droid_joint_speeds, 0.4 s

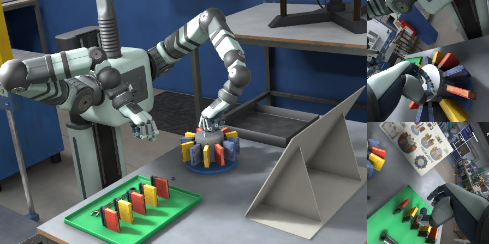R joints 161 60 49 132 71 -3 -22, 428 -274 181, 2 1 -100, 100 -3 2, 13, tips 14 21 90, 14 58 91, 5 36 62, -8 34 55. L joints 127 9 37 84 -3 -64 -103, 460 6 103, 0 1 -100, 62 79 1, 2, tips 14 -30 89, 15 -51 91, 6 -37 59, -8 -34 52. Torso joints 597. Base. Camera 1416 -1276 784, -60 71 -37, 79 61 -9

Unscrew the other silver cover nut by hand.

[0.00, 0.00, 0.00, 0.00, 0.00, 0.00, 0.00, 0.83, 0.000, 0.000, 0.000, 0.000, 0.000, 0.000, 0.000, 0.000, 0.000, 0.000, 0.000, 0.000, 0.29, 0.46, 0.20, 0.95, 0.51, 1.62, 1.40, 0.99, 0.000, 0.000, 0.000, 0.000, 0.000, 0.000, 0.000, 0.000, -0.008, 0.000, 0.000, -0.004, 0.000, 0.000, 0.000, 0.000]
